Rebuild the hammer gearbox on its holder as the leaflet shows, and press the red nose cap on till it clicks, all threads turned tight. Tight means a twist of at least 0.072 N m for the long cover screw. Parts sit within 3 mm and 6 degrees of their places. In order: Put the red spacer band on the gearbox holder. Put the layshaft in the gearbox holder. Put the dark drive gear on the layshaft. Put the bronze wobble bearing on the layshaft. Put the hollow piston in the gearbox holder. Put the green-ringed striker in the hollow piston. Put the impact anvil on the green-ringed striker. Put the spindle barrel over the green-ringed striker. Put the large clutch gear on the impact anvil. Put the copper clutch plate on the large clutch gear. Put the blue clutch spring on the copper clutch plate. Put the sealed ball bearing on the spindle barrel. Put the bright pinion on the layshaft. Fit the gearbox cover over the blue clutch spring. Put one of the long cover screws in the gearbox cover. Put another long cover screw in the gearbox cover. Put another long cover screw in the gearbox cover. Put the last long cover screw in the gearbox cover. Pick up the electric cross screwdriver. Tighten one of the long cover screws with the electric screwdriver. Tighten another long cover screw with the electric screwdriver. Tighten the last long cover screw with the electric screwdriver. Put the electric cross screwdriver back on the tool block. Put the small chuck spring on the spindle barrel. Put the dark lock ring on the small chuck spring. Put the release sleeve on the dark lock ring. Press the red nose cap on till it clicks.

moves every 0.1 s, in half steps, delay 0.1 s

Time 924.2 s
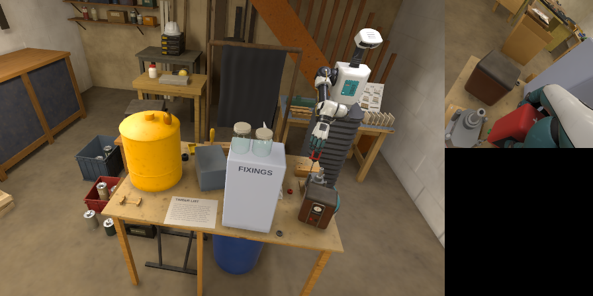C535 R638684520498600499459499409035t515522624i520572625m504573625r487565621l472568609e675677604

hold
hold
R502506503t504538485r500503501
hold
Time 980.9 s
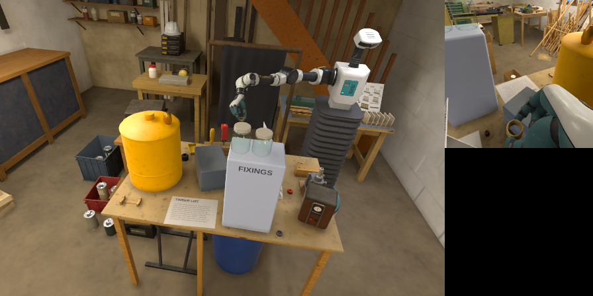C535 R536666565535581453421498438014t516526625i515566626m507544567r490541560l479540554e612623634

hold
hold
hold
hold
R510496506
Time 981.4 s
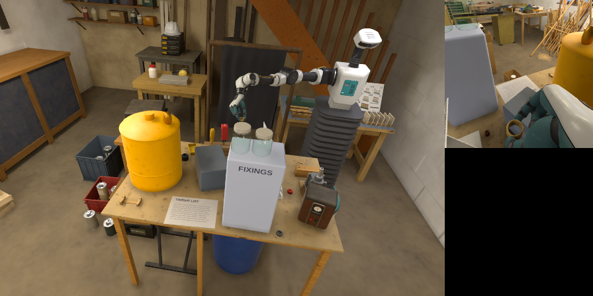C535 R536666565535581453421499438014t516526625i515566626m507544567r490541560l479540554e612623634

hold
hold
hold
R508496505500502500500
R502496508
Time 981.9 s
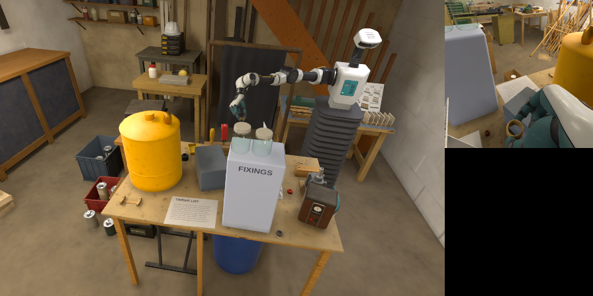C535 R536666566535581453421498438014t516526625i515566626m507544567r490541560l479540554e612622634

R495496515500506500500
R484496524501510502500
R476492530500514500500
R474490534501514502500
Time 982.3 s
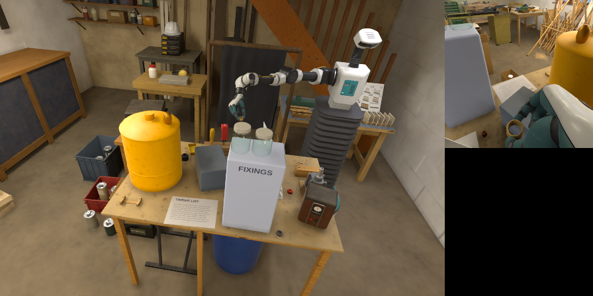C535 R533666567533581452419499441014t516526625i515566626m507544567r490541560l479540554e612623635

R483492526500510500500
R494492517500506500500
R491488524503510501500e489560516
R483478538503516501500
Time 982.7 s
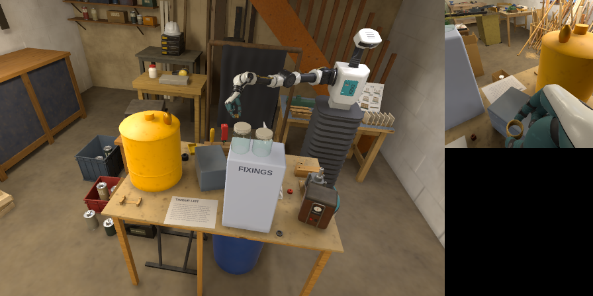C535 R528666572530581450415499448014t516526625i515566626m507544567r490541560l479540554e610629636

R486476543503516501500t501505499
R496472537501514502500i500496499
R513474525501510502500
R520474518500506500500t501506499i501495499
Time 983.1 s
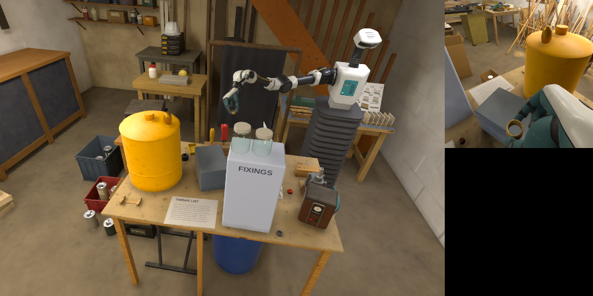C535 R523662579524583449410499457014t516526625i515566626m507544567r490541560l479540554e608641642

R525478511502502499500t501507498i501493498m500500499
R531482505t500508498i501492498m500500498r499501498l500500499
R534484503t500507498i501493498l500501498
R538488501501500502500t500505499i501495499l500500499
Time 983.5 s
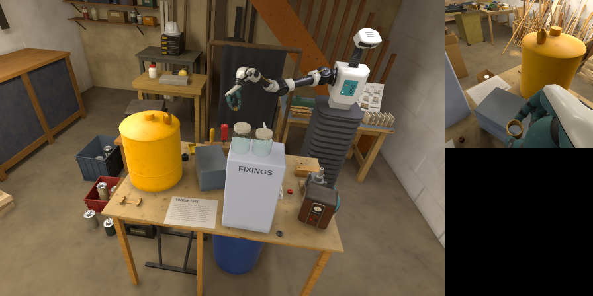C535 R527658581522583449408500460013t517526624i515565626m507544566r490541559l479540554e607649649

R535492500t500507499i501494499
R534494498500498500500t500508498i501493498
R530494499t500509498i501491498m500501499r500501499l500501499
R525496499500496500500t499505499i500494499
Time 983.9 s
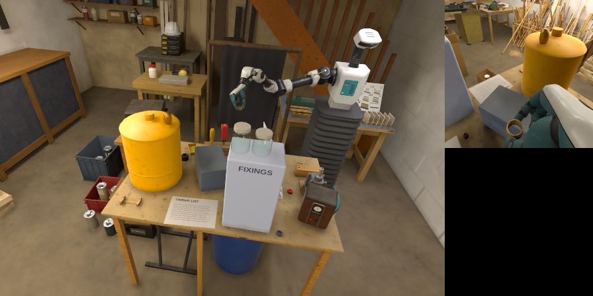C535 R534657581521584450408499460013t516527624i515566626m507544565r490542558l478541553e606654657

R516498500t499504499i500496499m500500501r500500501l501500500
Rt500504499l501499502
R505496501m500499502r500499502
R505496501i501495499
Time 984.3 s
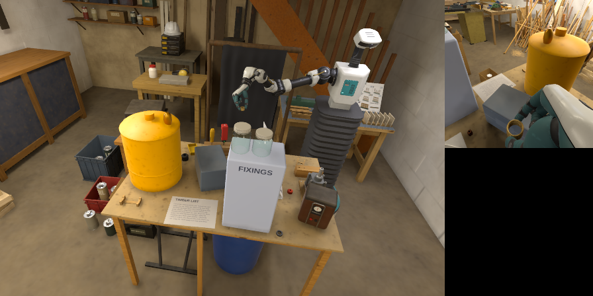C535 R537657580522584450409499458014t516526624i515566626m507544566r490542559l479541553e605654660

hold
hold
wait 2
R503496501
R500496500
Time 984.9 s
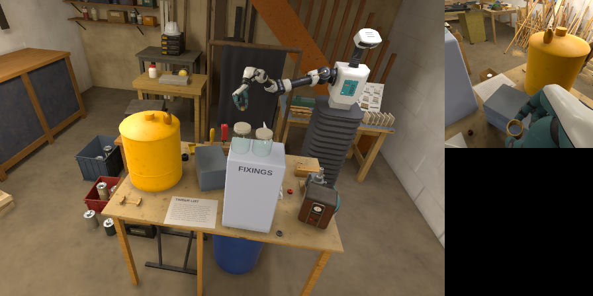C535 R537657580522584450409500458013t516526624i515566626m507544567r490542560l479541554e605654660

R500498500
hold
R503496501500500500500
hold
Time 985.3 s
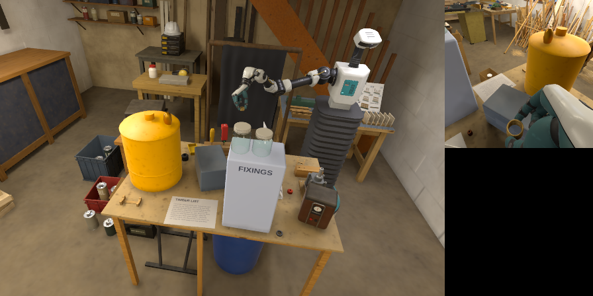C535 R536657580522584450409500458013t516526624i515566626m507544567r490542560l479541554e605654659

hold
hold
B502502498
B504505496
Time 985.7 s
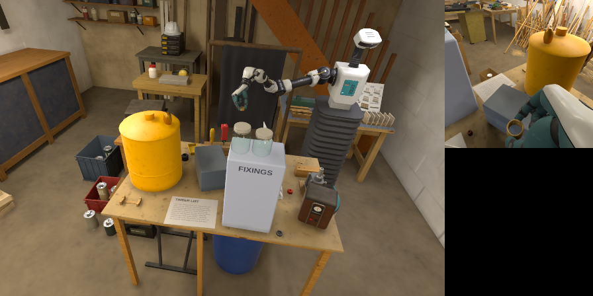C535 R536657580523584450409500458013t516526624i515566626m507544567r490542560l479541554e606654658

B506509494
B508512492
B511514489
B513516487
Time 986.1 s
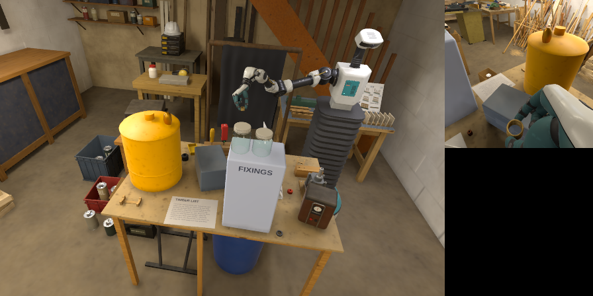C535 R537657580522584450408500460013t516526624i515566626m507544567r490542560l479541554e608654658

B515520485
B517522483
B519525481
B521527479
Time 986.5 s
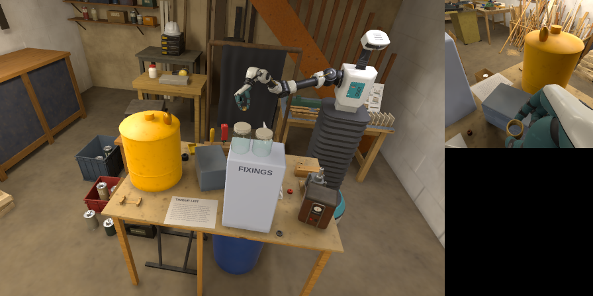C535 R540657581520584449407500464013t516526624i515566626m507544567r490542560l479541554e614654655

B523530477
B525532475
R504498500 B527534474
B528536472
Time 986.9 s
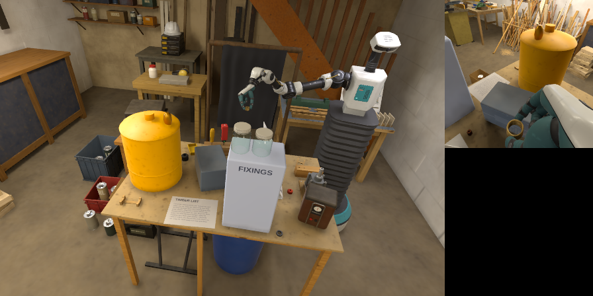C535 R545657581516584448404500471013t516526624i515566626m507544567r490542560l479541554e624654650

B530539470
B532541469
B534543467
B536545465
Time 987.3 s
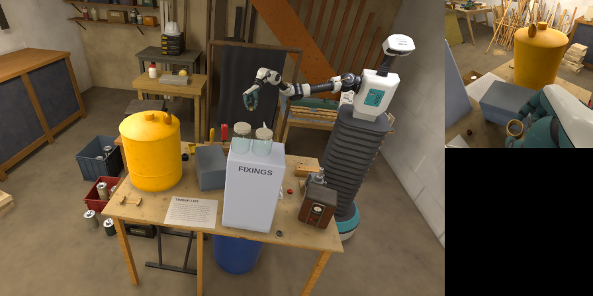C535 R551657581511584446402500479013t516526624i515566626m507544567r490542560l479541554e635654643

B537547464
B539549462
B540550461
B541551460
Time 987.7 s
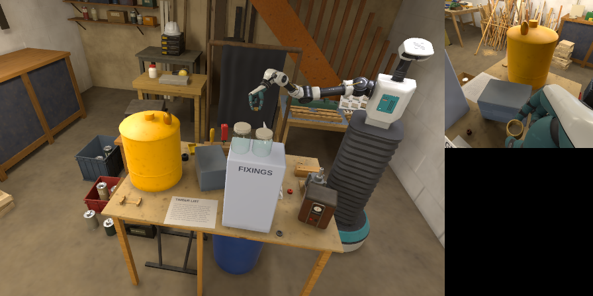C535 R558657581505584446401500490013t516526624i515566626m507544567r490542560l479541554e649654633

B543553458
B544554458
B544556457
B545556456
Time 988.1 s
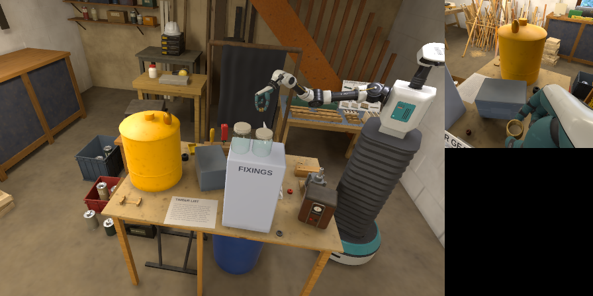C535 R566657579499584445400500502013t516526624i515566626m507544567r490542560l479541554e663654620

B546557456
B547559454
B547559454
B548559453
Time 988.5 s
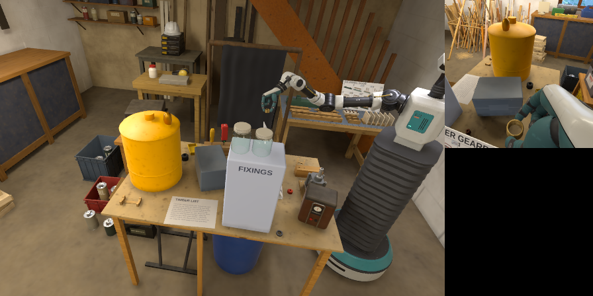C535 R575657576491584446401500515013t516526624i515566626m507544567r490542560l479541554e676654604

B549560453
B548559454
B549560453
Rt500505499m500500501 B548560453
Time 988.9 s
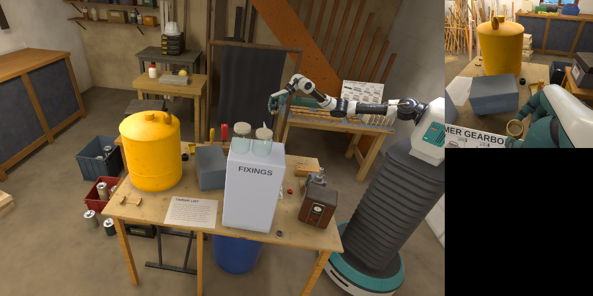C535 R583657572484584448404500529013t516526624i515566626m507544567r490542560l479541554e687654585

Rt500504499 B549560453
B549560453
B548560453
B547559454
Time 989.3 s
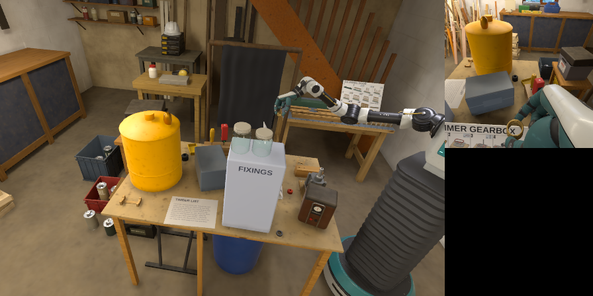C535 R591657567477584451409500542013t516526624i515566626m507544567r490542560l479541554e695654565

B547558455
B547558455
B547557455
B545556456
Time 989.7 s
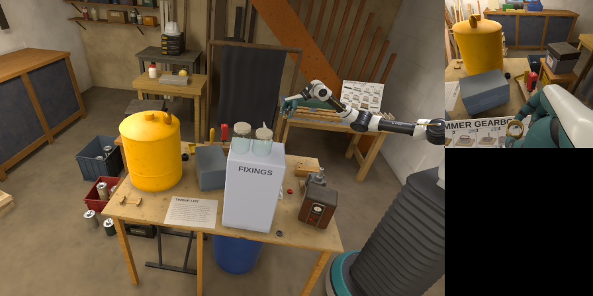C535 R598657560470584454416500554014t516526624i515566626m507544567r490542560l479541554e701654544

Rt500505499 B543554458
B544555458
B542553459
B540550460
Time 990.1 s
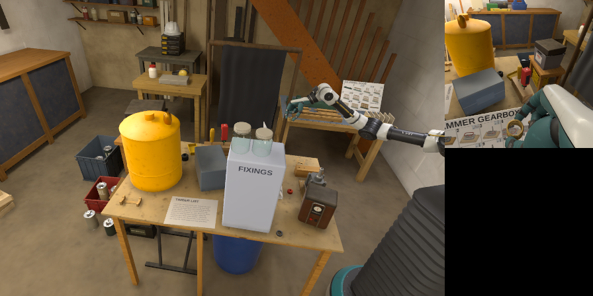C535 R603657554464584458424500565013t516526624i515566626m507544567r490542560l479541554e703654524

B539548462
B539548463
B536546465
B535544466
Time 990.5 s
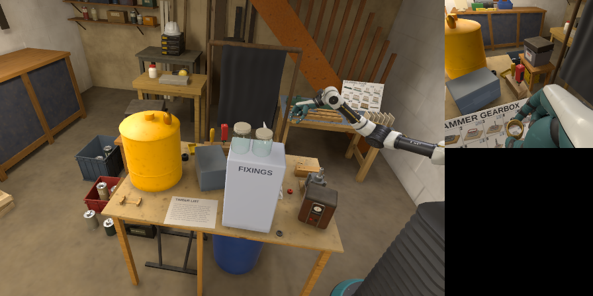C535 R607657547460584463432500573013t516526624i515566626m507544567r490542560l479541554e703654506

B533543467
B532540469
B530538470
B528536472
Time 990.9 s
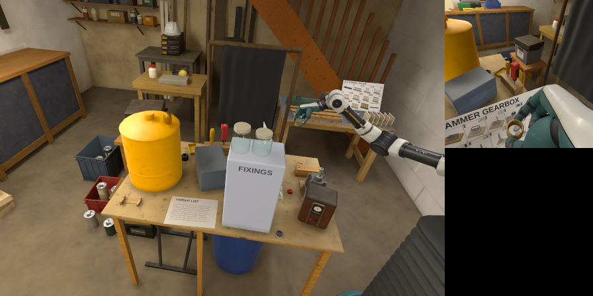C535 R610657541456584467440500580013t516526624i515566626m507544567r490542560l479541554e702654491

B526534474
B524531476
B522528478
B520526480
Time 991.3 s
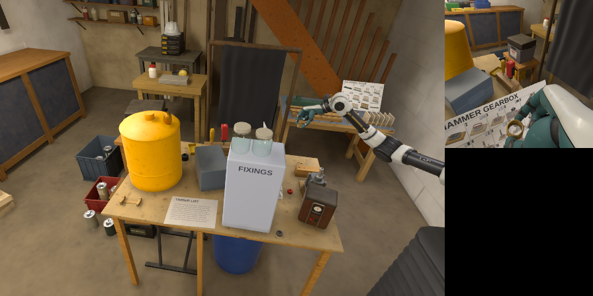C535 R612657536454584471446500584013t516526624i515566626m507544567r490542560l479541554e700654479

B518524482
B516521484
B514518486
B512516488
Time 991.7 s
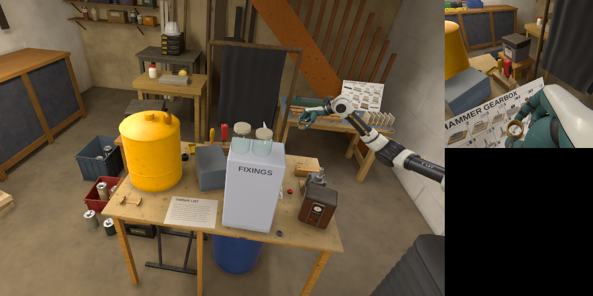C535 R613657533452584473451500587013t516526624i515566626m507544567r490542560l479541554e697654470

B510513490
B508510492
B506507494
B503504497
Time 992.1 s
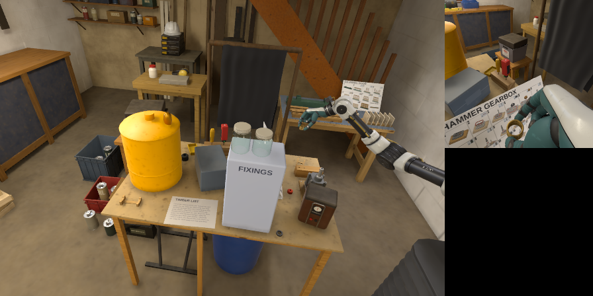C535 R613657531452584475454500589013t516526624i515566626m507544567r490542560l479541554e696654466

B501502499
B503504497
B507508491
B512513485
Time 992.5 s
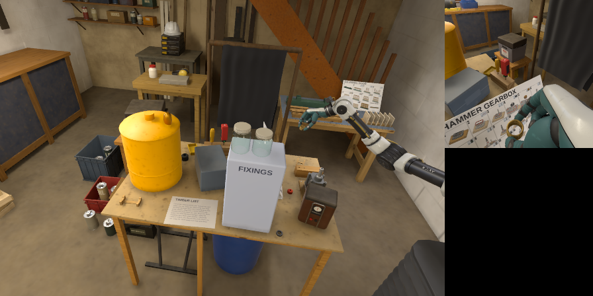C535 R614657531451584475454500589013t516526624i515566626m507544567r490542560l479541554e696654465

B517519479
B522525473
B527529468
B531533464
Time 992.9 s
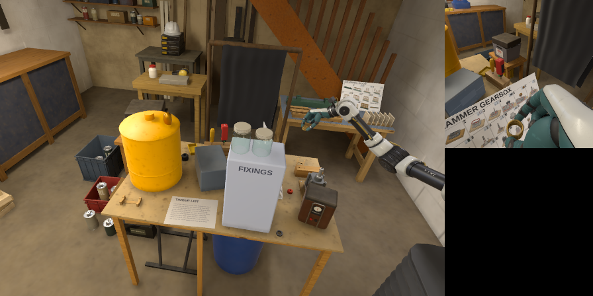C535 R617657530450584478460500592013t516526624i515566626m507544567r490542560l479541554e695654459

B535537459
B538541454
B541544451
B545547448
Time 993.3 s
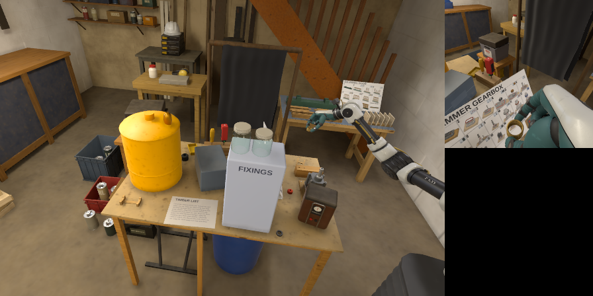C535 R623657527448584484471500596013t516526624i515566626m507544567r490542560l479541554e691654448

B547548445
B549551442
B550552442
B551553440
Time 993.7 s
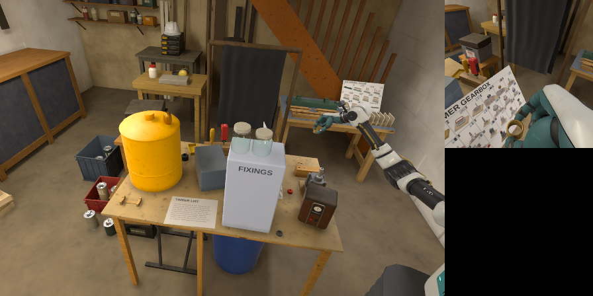C535 R630657522446584493487500599013t516526624i515566626m507544567r490542560l479541554e685654433

B550551441
B551552441
B549551442
B547549444
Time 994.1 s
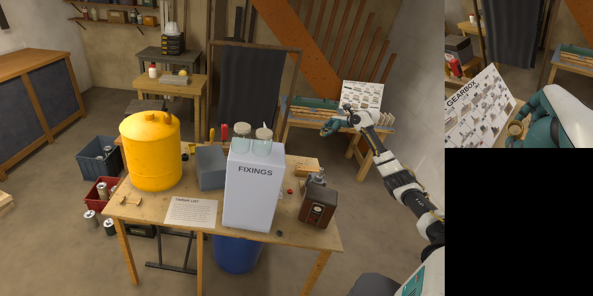C535 R637657516445584503505500600013t516526624i515566626m507544567r490542560l479541554e675654419

B546547447
B543545450
B540542452
B536538457
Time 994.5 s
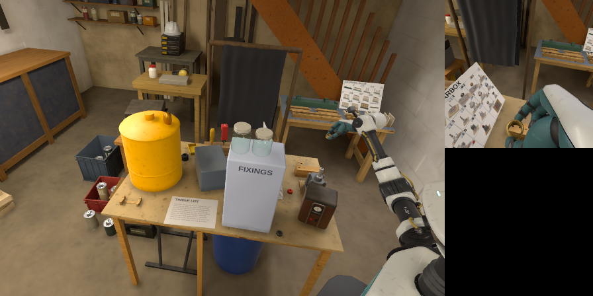C535 R643657510447584512521500598013t516526624i515566626m507544567r490542560l479541554e664654407

B533535461
B528531466
B523526472
B519521477
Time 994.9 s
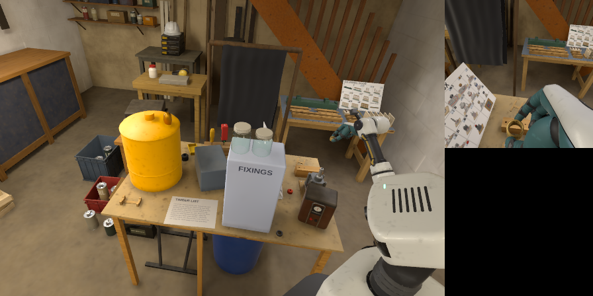C535 R646657505448584518533500595013t516526624i515566626m507544567r490542560l479541554e655654400

B514515483
B509510489
B504505495
hold
